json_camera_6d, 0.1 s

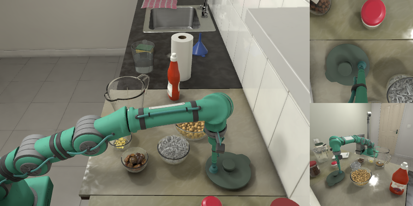R 218 249 948, 12 77 63, -98 18 -3, 0. Camera 1809, -3 -78 -63
{"arm": {"position": [0.218, 0.249, 0.948], "rotation": [0.139, 0.614, -0.777, -0.983, 0.183, -0.031], "gripper": 0.000}}

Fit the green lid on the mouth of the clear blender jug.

{"arm": {"position": [0.214, 0.225, 0.928], "rotation": [0.122, 0.617, -0.778, -0.983, 0.186, -0.007], "gripper": 0.000}}
